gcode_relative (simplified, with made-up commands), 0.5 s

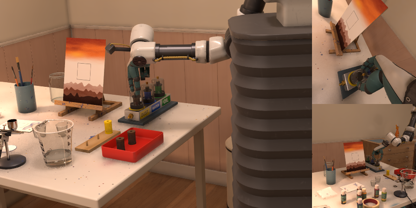R 453 -388 840, 0 1 -100, 30 -95 -1, 40, tips 15 20 124, 24 75 125, 6 74 125, -9 40 62, -21 40 56. Base. Camera 205 1306 1338, 10 -95 -31, -99 -9 -6

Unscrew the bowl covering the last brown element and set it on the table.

G91 G1 X-0.2 Y-0.3 Z0.4 A-0.4 B0.0 C55.0 S24.4
M100 (index) 0.1 -1.0 -0.3
M100 (middle) 0.0 -1.1 -0.3
M100 (ring) 0.2 0.3 -3.0
M100 (little) -0.8 0.6 -2.2
